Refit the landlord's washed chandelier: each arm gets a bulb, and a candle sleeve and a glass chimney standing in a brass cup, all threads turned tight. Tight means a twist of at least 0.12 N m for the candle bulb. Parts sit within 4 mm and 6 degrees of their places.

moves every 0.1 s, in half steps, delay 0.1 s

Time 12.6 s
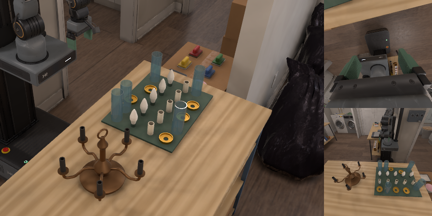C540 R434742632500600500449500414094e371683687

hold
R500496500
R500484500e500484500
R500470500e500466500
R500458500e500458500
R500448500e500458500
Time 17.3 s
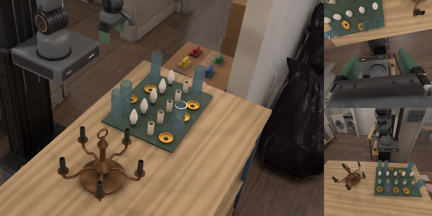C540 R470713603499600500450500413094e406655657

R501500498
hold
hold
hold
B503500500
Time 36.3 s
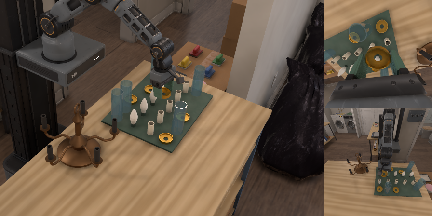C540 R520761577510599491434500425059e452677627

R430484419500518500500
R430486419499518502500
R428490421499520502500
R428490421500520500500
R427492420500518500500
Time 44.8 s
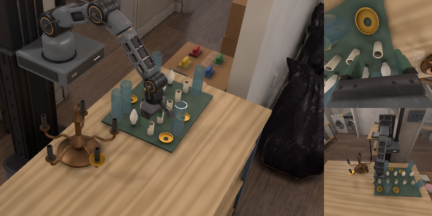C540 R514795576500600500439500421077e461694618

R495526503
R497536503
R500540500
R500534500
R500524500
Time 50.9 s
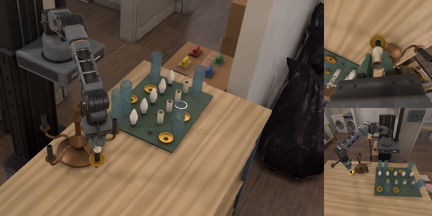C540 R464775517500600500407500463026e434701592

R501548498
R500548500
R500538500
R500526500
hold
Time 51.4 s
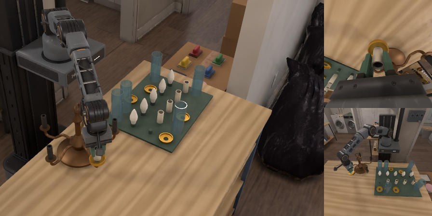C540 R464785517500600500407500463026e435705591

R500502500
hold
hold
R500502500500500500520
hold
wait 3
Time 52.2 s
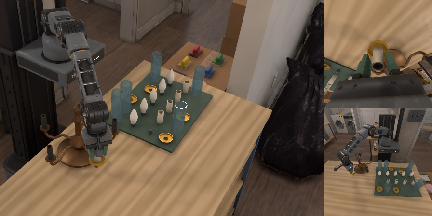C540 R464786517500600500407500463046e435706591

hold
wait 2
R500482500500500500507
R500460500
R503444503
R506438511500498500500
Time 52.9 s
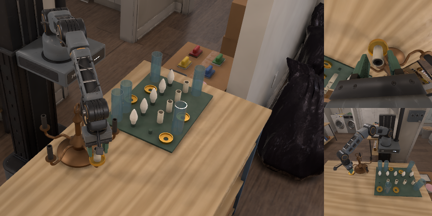C540 R464780517500600500407500463046e434702592

R516446533500492500500
R527460561500488500500
R538472581500484500500
R543482591502480501500
R546490593502478501500
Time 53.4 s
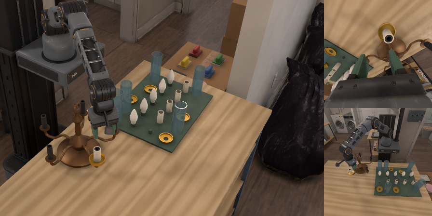C540 R471769532500600500412500453053e436685604

R546494593500478500500
R544496595501478498500
R544498595503476500500
R544502595502476501500
R544504595500476500500
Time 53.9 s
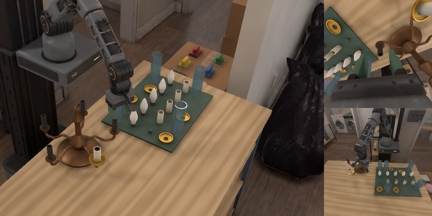C540 R483767555500600500423500436053e439676615

R544502595500474500500
R546502593501472498500
R546506593501472498500
R544506595502472501500
R544506595502472501500
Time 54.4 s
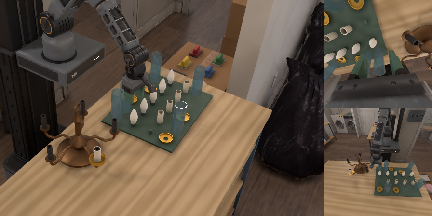C540 R496769582500600499442500419053e443671628

R546508593501470498500
R546510593501470498500
R544510595500470500500
R543512594500470500500
R544512592502470501500
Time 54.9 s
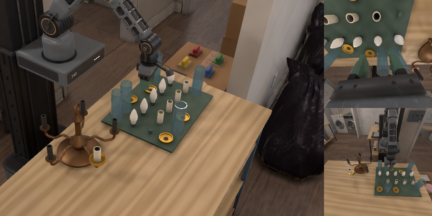C540 R509771608500600499467499406053e448670639

R544514592503472500500
R544518592501472498500
R543524588500472500500
R539528582500474500500
R533536566501480498500
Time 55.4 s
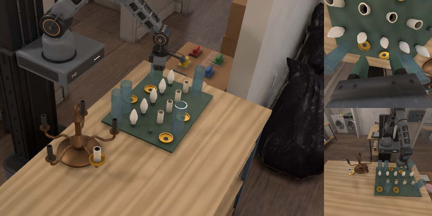C540 R522777636499600499497499400053e458675650

R523542547501488498500
R511540523501494498500
R503532508
R500518500
R500506500500500500500
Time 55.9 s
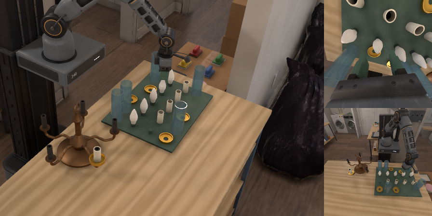C540 R526786645500600500506500400053e464680653

hold
hold
hold
R501520498
R501542498
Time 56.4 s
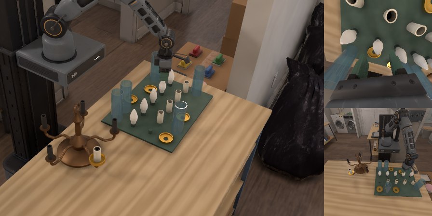C540 R527787645500600500506500400053e464680653

R501560498
R501566498
R500556500
R500538500
R500518500
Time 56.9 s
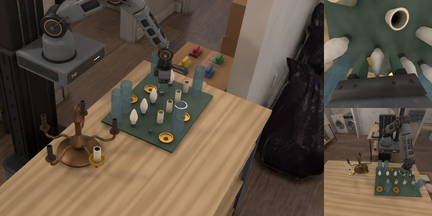C540 R527803644500600500506500400053e471688652

R500506500
R500500500
hold
R500498500500500500476
hold
R500500500
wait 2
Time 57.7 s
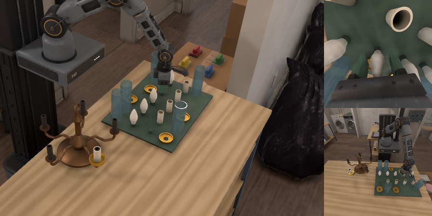C540 R527804644500600500506500400048e472690652

hold
hold
hold
R500496500
R500482500500500500496
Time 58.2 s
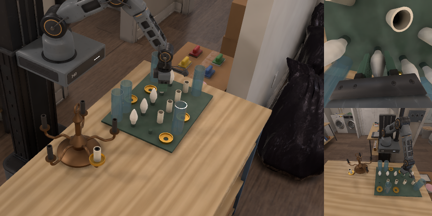C540 R527804644500600500506500400032e472690652

R498464499
R498442496500498500500
R495426490500496500500
R487416475500492500500
R479414457502486501500
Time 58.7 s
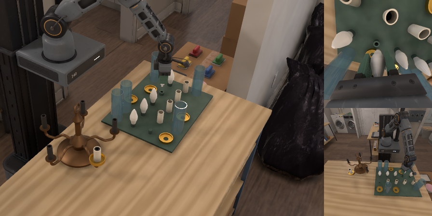C540 R525787642501600500509500400032e464679651

R471424440502478501500
R467438428499474502500
R464448420499472502500
R460456415499472502500
R457464412500470500500
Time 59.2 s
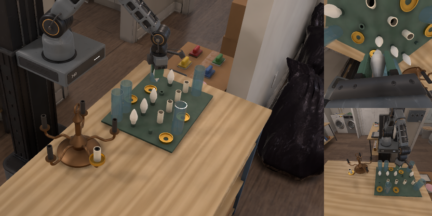C540 R516770622500600500533500406032e451670644

R457470409500470500500
R456476408499470502500
R459480408497470500500
R457482409497468500500
R456484408499468502500
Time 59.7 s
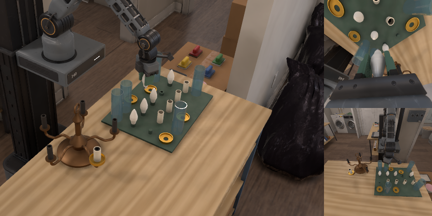C540 R504763599500600500557500418032e445668637

R456486405500468500500
R456490405500468500500
R456492408499468502500
R456492408497466500500
R457492406498466499500
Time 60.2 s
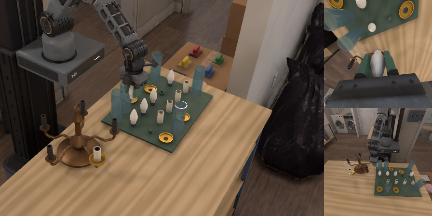C540 R492760573500600500580500440032e440669627

R456494408500466500500
R459496411499466502500
R459496413499466502500
R459498413500464500500
R460500415498464499500
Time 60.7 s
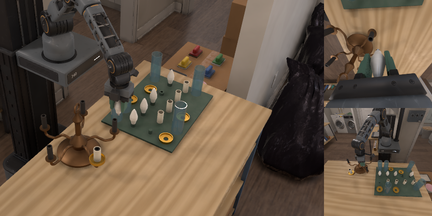C540 R479759548500600501595501469032e437675615

R461502418497466500500
R461504420499466502500
R462508422500466500500
R464514423498466499500
R469522435498470499500
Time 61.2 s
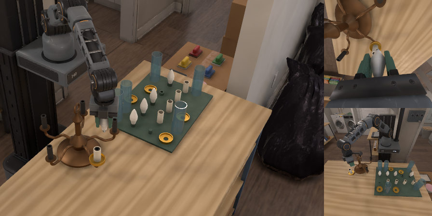C540 R467760524500600501600500506032e434690599

R475528449499478502500
R487532470499486502500
R495530490
R500518500
hold
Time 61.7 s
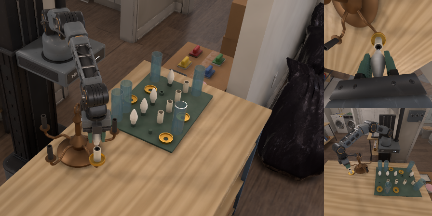C540 R463768517500600500598500517032e434699593

hold
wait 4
R500502500
R501506498
R503510500
R502512501
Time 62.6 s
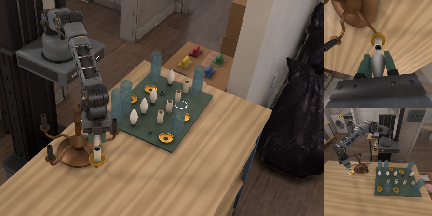C540 R464769516500600500599500517032e434699593

R502512501
R500512500
R500512500
R500510500
R500506500
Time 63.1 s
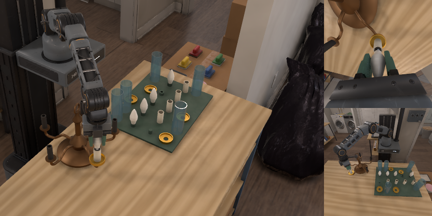C540 R464772517500600500599500517033e434700593

R500500500
hold
hold
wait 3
R500500500500544500500
R500500500500588500500
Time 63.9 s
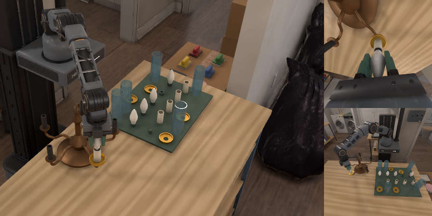C540 R464772517500600500598500517032e434700593

R500502500500600500500
R500502500500600500500
R500502500500602500500
R500502500500602500500
R500502500500602500500
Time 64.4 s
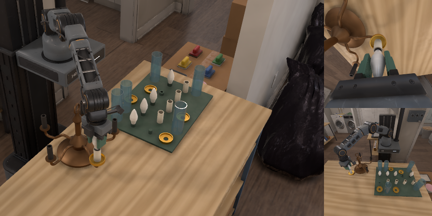C540 R464772517500600500573500432032e434700593

R500502500500602500500
R500502500500602500500
R500502500500602500500
R501502498500602500500
R501502498498600499500
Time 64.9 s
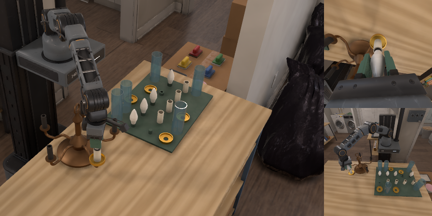C540 R464772517499600500475500403032e434700593

R501502498498600499500
R501502498500602500500
R501502498500602500500
R501502498500602500500
R501502498500602500500
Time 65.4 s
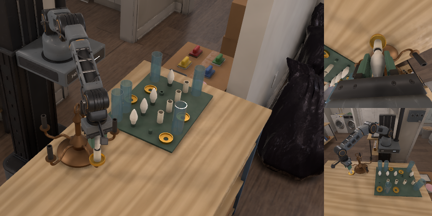C540 R464772517500600500409500458032e434700593

R501502498498602499500
R501502498498602499500
R501502498500602500500
R501502498500602500500
R501502498498602499500
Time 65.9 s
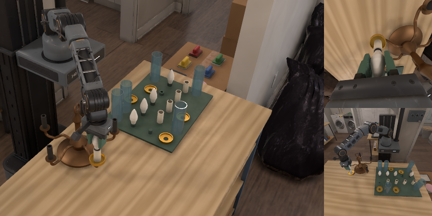C540 R464773517499600500415499552032e434700593

R501502498498602499500
R501502498500602500500
R501502498498602499500
R501502498498600499500
R501502498498600499500
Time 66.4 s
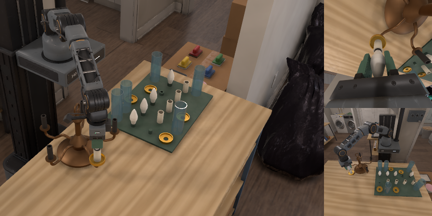C540 R464773517499600500497500600032e434701593

R501502498498602499500
R501502498500602500500
R500502500500594500500
R500502500498558499500
R500502500500520500500
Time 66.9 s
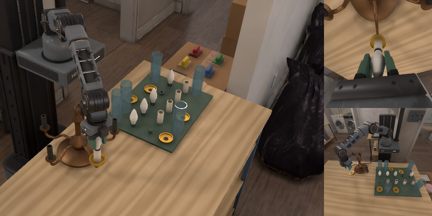C540 R464773517500600500579500561032e434701593

R500502500500504500500
hold
R500502500500500500510
R500502500500500500508
hold
hold
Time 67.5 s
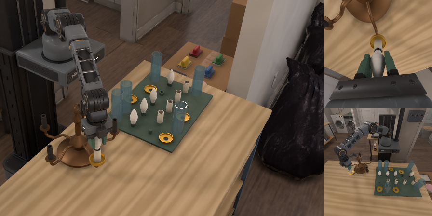C540 R464773517500600500585500553032e434700593

hold
R500498500
R500498500500492500500
R500498500500456500500
R500500500500416500500
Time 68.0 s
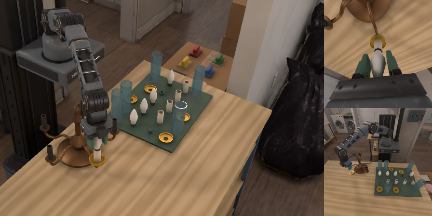C540 R464773517500600500581500559040e434700593

R500500500500400500500
R500500500500398500500
R500500500500398500500
R500500500500398500500
R500500500500398500500
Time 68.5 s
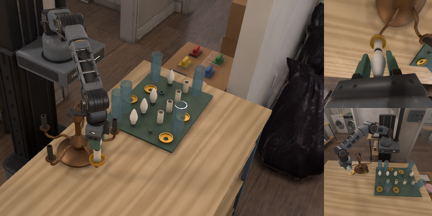C540 R464773517500600500499500600040e434701593

R500500500500398500500
R500500500500398500500
R500500500500398500500
R500500500500398500500
R500500500500398500500
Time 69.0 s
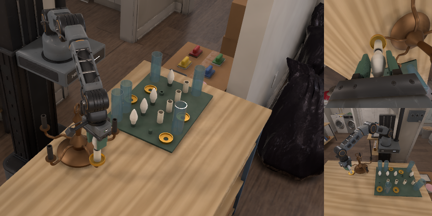C540 R464773517500600500416500554040e434701593

R500500500500398500500
R500500500500398500500
R500500500499396502500
R500500500499396502500
R500498500500398500500
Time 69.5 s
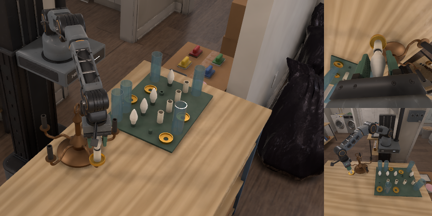C540 R464773517500600500409500459040e434701593

R500500500500398500500
R500500500500398500500
R500500500500398500500
R500500500500398500500
R500500500500398500500
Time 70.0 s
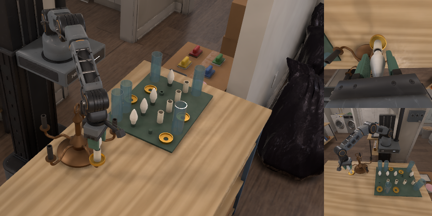C540 R464773517500600500484500401040e434701593

R500500500500398500500
R500500500499398502500
R500500500499398502500
R502500501500398500500
R500500500500398500500
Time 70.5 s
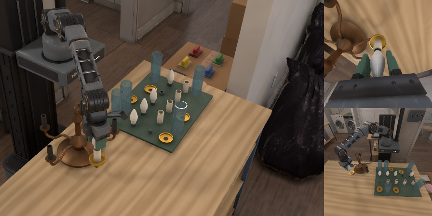C540 R464773517500600500574500432040e434701593

R500500500500398500500
R500500500500398500500
R500500500500404500500
R500500500500442500500
R500498500500480500500
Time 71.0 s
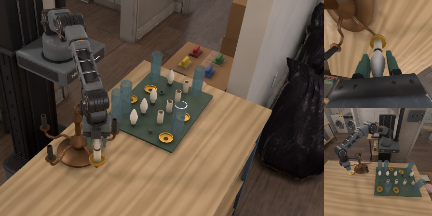C540 R464773517500600500598500518040e434701593

hold
hold
R500500500500502500488
hold
hold
